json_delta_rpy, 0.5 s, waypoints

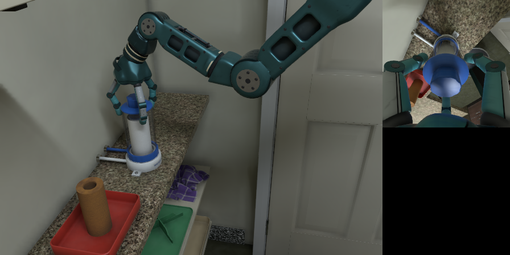R 614 40 170, 1 0 -100, -94 -35 -1, 84, tips 0 -51 153, 43 25 153, -44 25 153. Base. Camera 60 717 608, 43 -75 -50, -88 -47 -5

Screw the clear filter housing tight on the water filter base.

{"arm": {"position": {"x": -0.7, "y": -0.8, "z": -0.2}, "rotation": {"roll": 0.2, "pitch": 0.5, "yaw": 53.1}, "grip": 0.60, "thumb": {"thumb_x": 0.0, "thumb_y": -2.8, "thumb_z": 0.0}, "index": {"index_x": 3.0, "index_y": 1.0, "index_z": 0.0}, "middle": {"middle_x": -1.4, "middle_y": 0.7, "middle_z": 0.0}}, "base": {"forward": 0.2, "left": 0.0, "turn_left": 0.0}}
